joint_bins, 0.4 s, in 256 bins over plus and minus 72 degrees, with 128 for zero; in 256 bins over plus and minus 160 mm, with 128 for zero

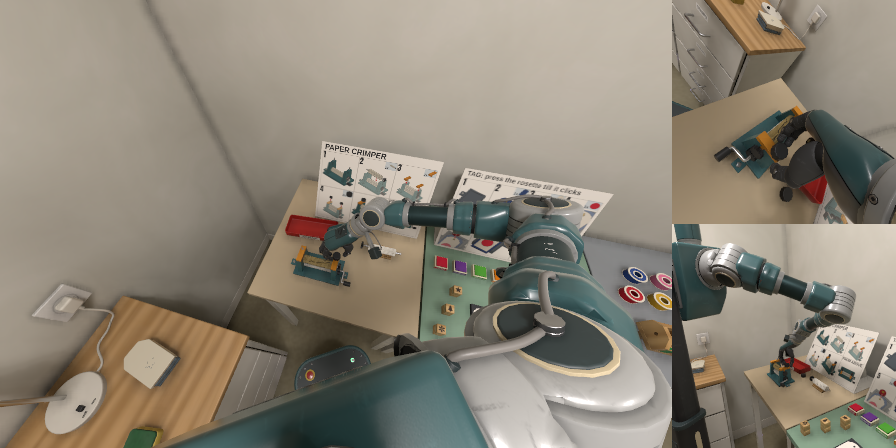R joints 48 56 -84 103 87 -38 -45, 415 -118 107, -1 -1 -100, 19 98 -1, 34, tips 15 22 124, 24 71 125, 7 71 125, -10 40 66, -22 39 60. Torso joints 872. Base. Head -17 57. Camera 119 -25 779, 52 -15 -84, -29 -96 0

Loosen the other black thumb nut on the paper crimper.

86 125 169 145 48 116 224 89 128 128 128 128 128 128 128 128 128 128 128 128 128 128 128 128 128 128 128 128 128
